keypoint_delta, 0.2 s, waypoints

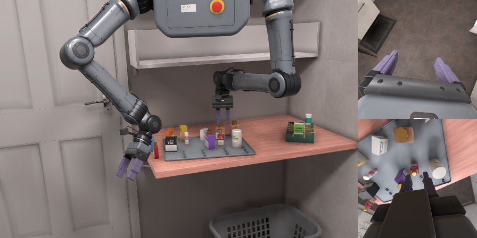R 191 415 1492, 1 100 0, 99 -1 -13, 31. L -211 483 1080, -42 74 -53, -55 26 80, 94. Base. Camera 536, -1 25 97, 100 4 0

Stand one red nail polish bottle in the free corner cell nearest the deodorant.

R491509497498499499497500498 L500500500 B500500500
